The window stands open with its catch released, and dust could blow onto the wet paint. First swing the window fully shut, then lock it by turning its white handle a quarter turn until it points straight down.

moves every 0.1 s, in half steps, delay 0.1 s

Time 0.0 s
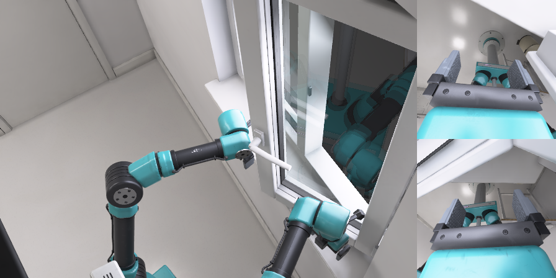C558 R535861365500600500563500422094 L469862446500600499563500422094

hold
R496492500500496496500 L499500502
R488480500500490488500 L495500504
R477460499500480474500 L490500508
R467442500501470461500 L486500510
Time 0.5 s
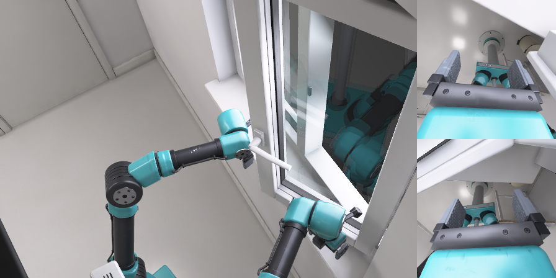C558 R533858365506600500567496426094 L468862447500600499563500422094

R457424501502462452500 L481498512
R454414502501458446500 L479500515
R450406504502454442500 L477500518
R450406508503452440500 L478502517
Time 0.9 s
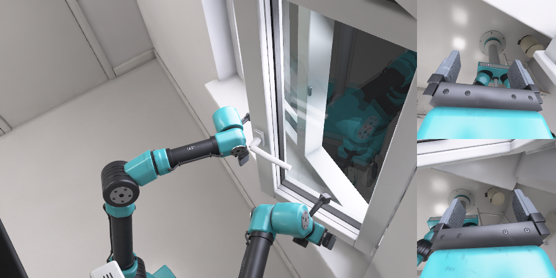C558 R524841365542591508579468448094 L464862450500600499563500422094

R452406512502454442500 L479500515
R453404515502454442500 L478500517
R453404518502454442500 L478500517
R454404520502454442500 L478500517
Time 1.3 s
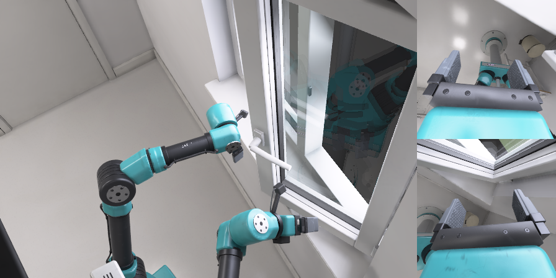C558 R513820368570565529571435474094 L459862453500600499563500422094

R455402526503454440500 L478500517
R459402531503454443500 L478500517
R460404534502454442500 L478500517
R466410535502456444500 L480500516
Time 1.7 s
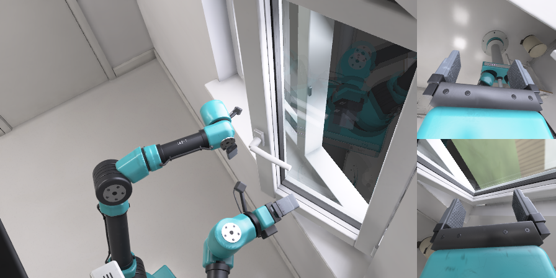C558 R504799374577531555542409494094 L454862457500600499563500422094

R470420536502460452500 L483500513
R475432532502466459500 L485500512
R484448525502476468500 L489500510
R491462518502482478500 L491500506
